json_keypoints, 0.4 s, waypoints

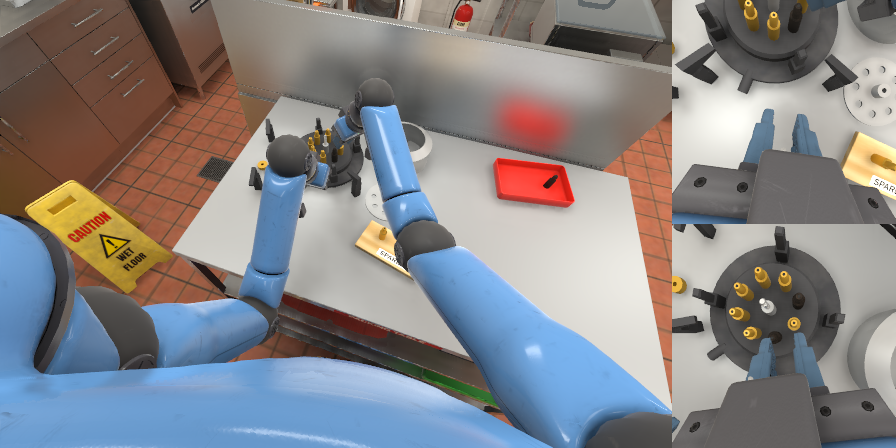R 704 123 1025, 33 34 -88, 72 -69 0, 24. L 549 159 1024, 48 -5 -87, -11 -99 0, 24. Base. Camera 97 15 1606, 50 11 -86, 21 -98 0
{"right": {"points": [663.5, 81.7, 1129.9, 687.7, 137.9, 1024.4, 719.3, 107.6, 1024.6]}, "left": {"points": [491.0, 165.6, 1129.0, 546.5, 137.7, 1024.0, 551.2, 181.3, 1024.1]}, "base": [0.0, 0.0, 0.000]}

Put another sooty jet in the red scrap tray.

{"right": {"points": [664.2, 100.5, 1130.5, 686.5, 157.5, 1025.0, 719.1, 128.3, 1025.2]}, "left": {"points": [491.2, 165.3, 1128.9, 546.6, 137.4, 1023.9, 551.4, 181.0, 1024.0]}, "base": [0.0, 0.2, 0.000]}
